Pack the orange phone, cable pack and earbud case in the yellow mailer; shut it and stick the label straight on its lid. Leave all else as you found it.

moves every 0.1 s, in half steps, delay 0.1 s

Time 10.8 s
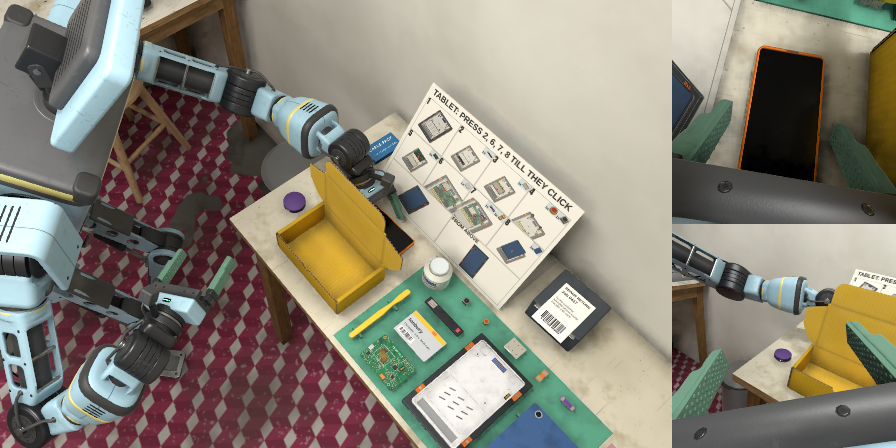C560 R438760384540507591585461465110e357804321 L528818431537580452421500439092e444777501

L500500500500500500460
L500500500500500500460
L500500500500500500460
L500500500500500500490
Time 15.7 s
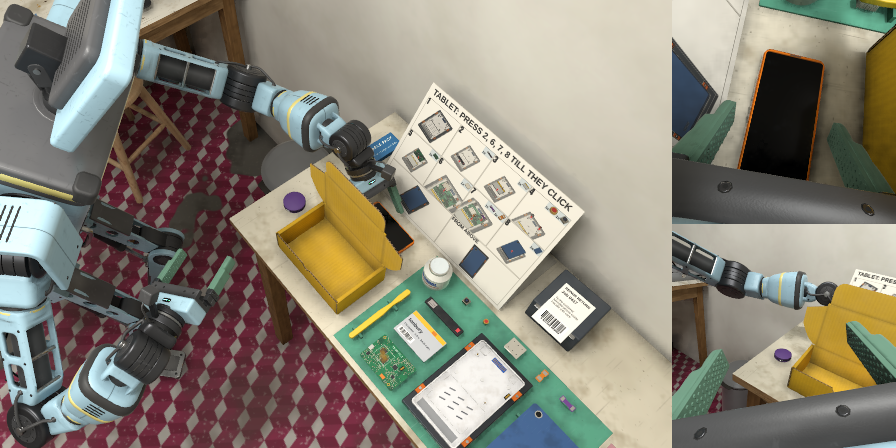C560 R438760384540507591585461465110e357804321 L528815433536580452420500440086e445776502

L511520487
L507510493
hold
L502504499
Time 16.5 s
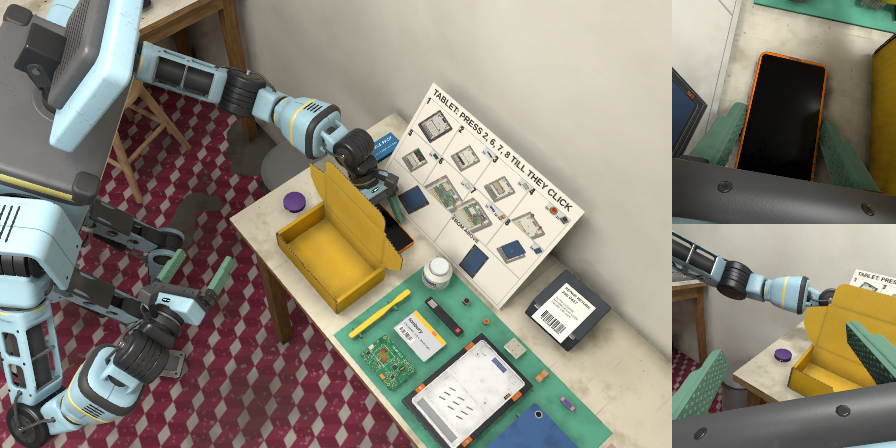C560 R438760383540507591585461465110e357804321 L529818431536580452420500440068e445776499

L501504502500500500490
L501504502502500499490
L500504500502500499490
hold
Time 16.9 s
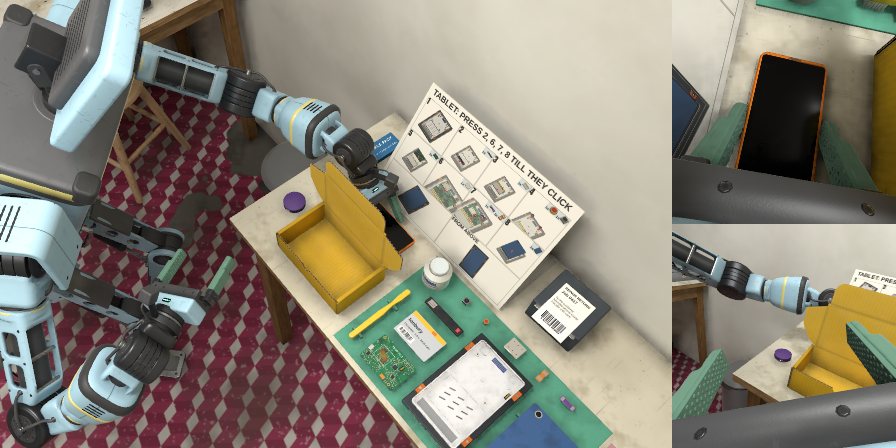C560 R438760384540507591585461465110e357804321 L530818431536580451420500440067e445776499

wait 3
L499478506
L498448514
L493414527
L487398547
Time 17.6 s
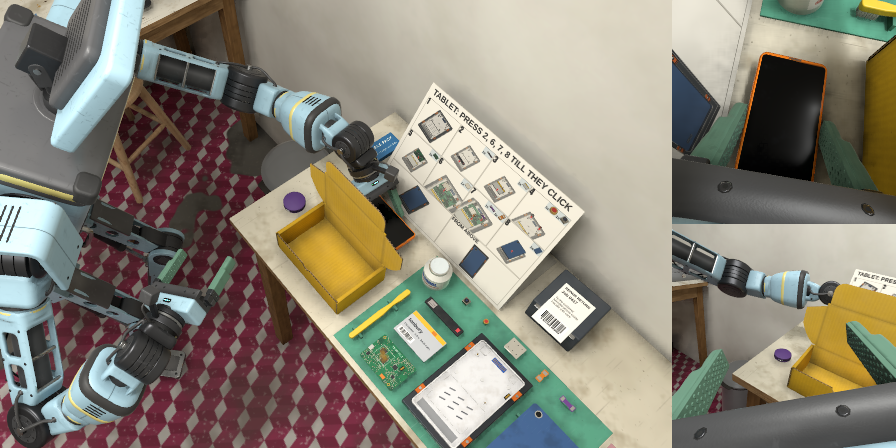C560 R438760383540507591585461465110e357804321 L529808434536580452420501440067e446773504

L481398566498500501500
L475408582
L472420594
L470428603
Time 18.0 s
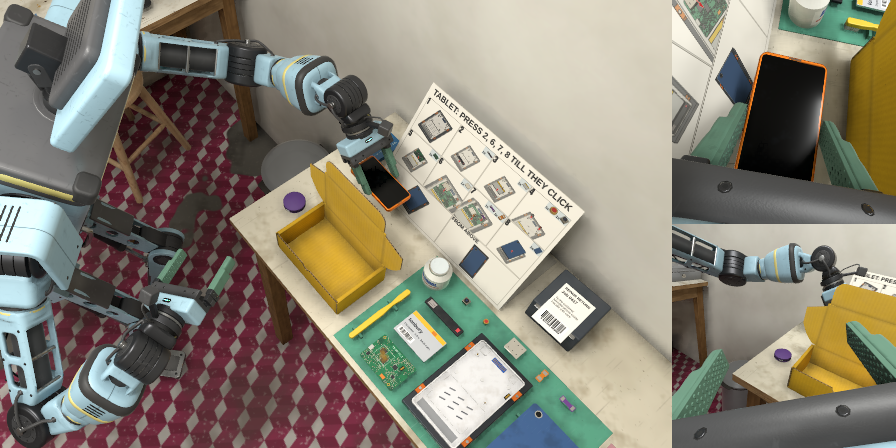C560 R438760383540507591585461465110e357804321 L524787451536580452420500440067e446769521

L467434605e478490580
L459438604501500502500
L443440593
L427438577
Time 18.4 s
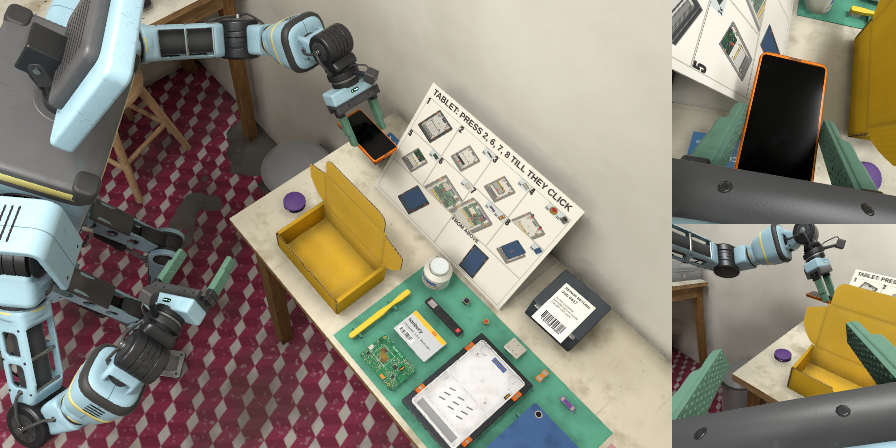C560 R438760383540507591585461465110e357804321 L515773473536580452420501440067e440766539

L408442539498500501500
L392450504
L389462466
L394472438
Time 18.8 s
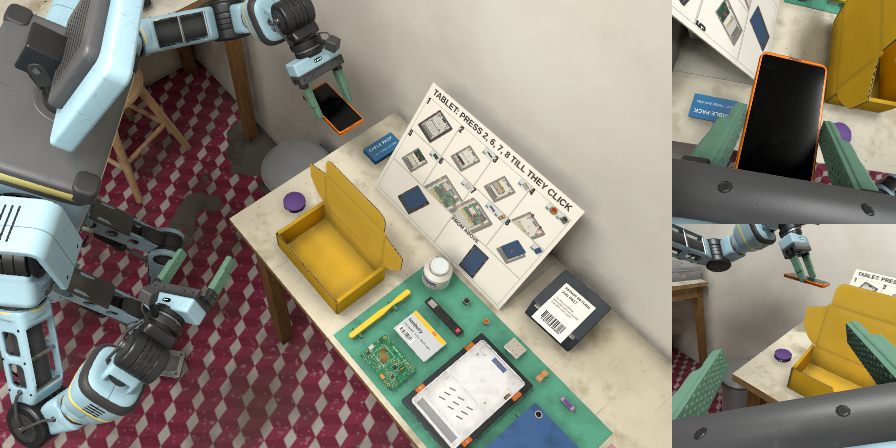C560 R438760384540507591585461465110e357804321 L493762475537580452420501440067e434765549

L402484418
L412492408498500501500
L426502398498498501500
L443512391498496501500
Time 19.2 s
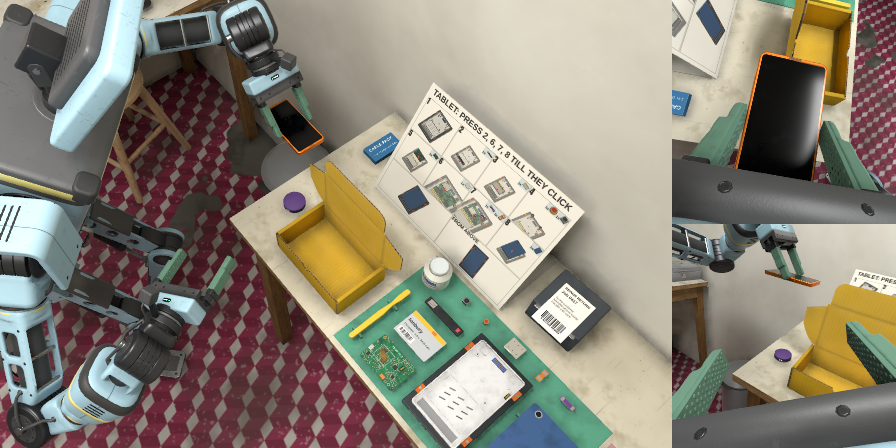C560 R438760384540507591585461465110e357804321 L474761456537580453421500439067e440765540

L471526385498496501500
L501540386498496501500
L532548393499496498500
L550556402499496498500
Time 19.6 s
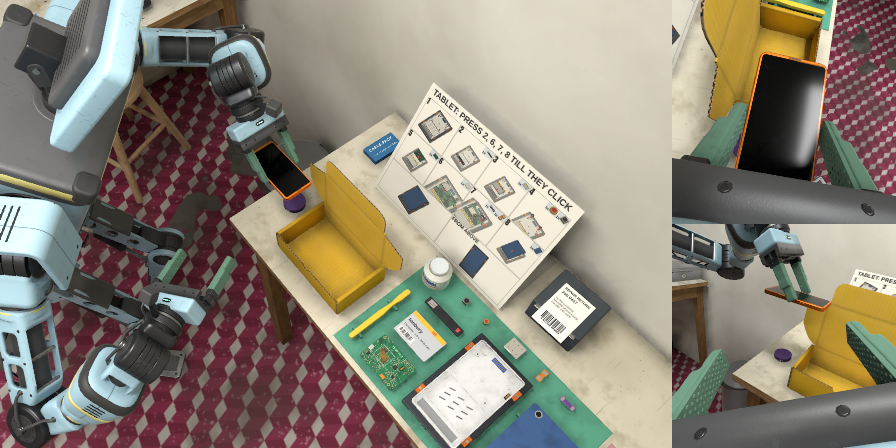C560 R438760384540507591585461465110e357804321 L474769431539580454423500436067e446767520

L563560413499496498500
L570564420499496498500
L571568427500494500500
L566568440
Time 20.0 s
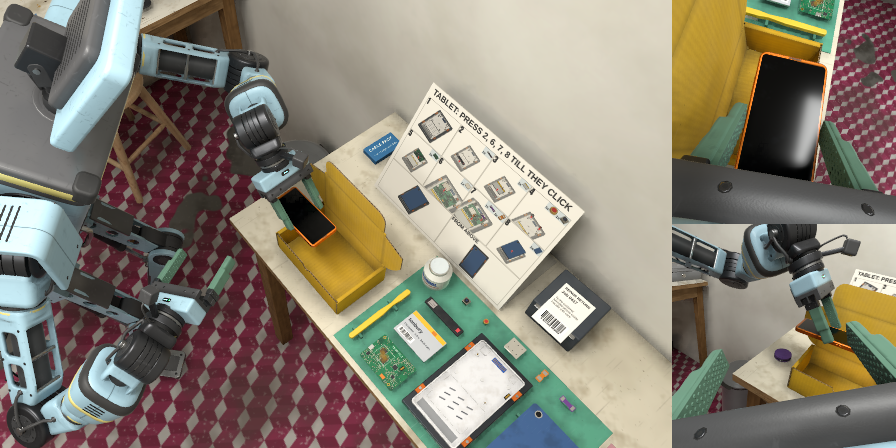C560 R438760384540507591585461465110e357804321 L488783413540580456426500433067e447770504

L550558459499496498500
L532542479
L517522493
hold
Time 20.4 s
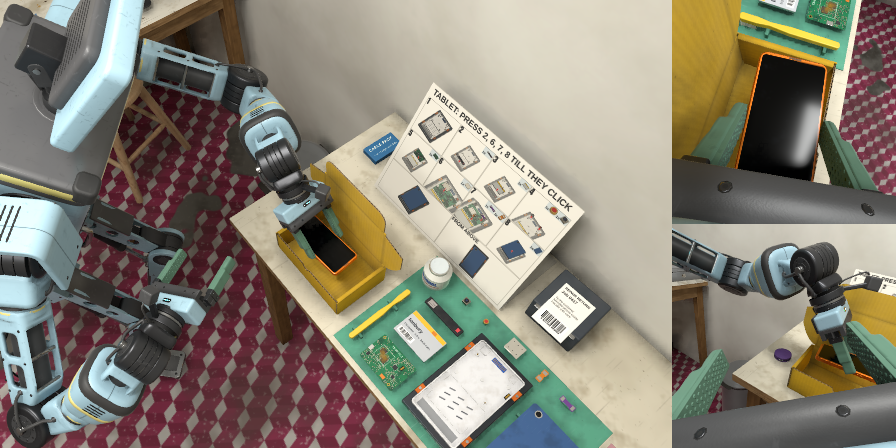C560 R438760384540507591585461465110e357804321 L495793407541580456427500432067e446773498

hold
hold
L507518507
L517536513
